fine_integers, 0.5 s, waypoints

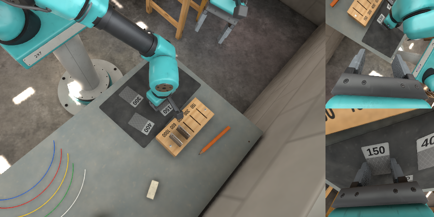R 684 15 15, 0 0 -100, -8 -100 0, 50. L 694 209 232, 1 -53 -85, -90 -37 21, 68. Camera 841 -215 680, -18 30 -94, 75 66 7
68357,1491,1498,31388,-1243,0,5000,69394,20916,23207,22371,-14134,4214,6800

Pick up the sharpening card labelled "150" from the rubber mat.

68357,1496,2498,31435,-1181,-69,4061,69508,20489,23007,22072,-14407,4347,6800
